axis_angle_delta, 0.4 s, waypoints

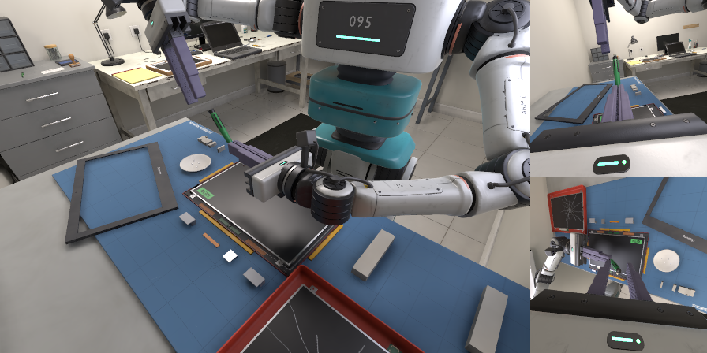R 437 -232 237, 11 49 -86, -17 -85 -51, 36. L 434 -129 138, -21 -97 -7, -98 21 0, 1. Base. Camera 793 226 443, -63 -48 -61, -59 80 -2

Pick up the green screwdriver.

right position: -0.1 4.2 2.6; rotation: 0.97 -0.17 -0.16 9.6
left position: 2.3 4.2 1.4; rotation: -0.98 0.22 -0.03 8.9; gripper: 0.0
base: 0.0 0.0 0.0
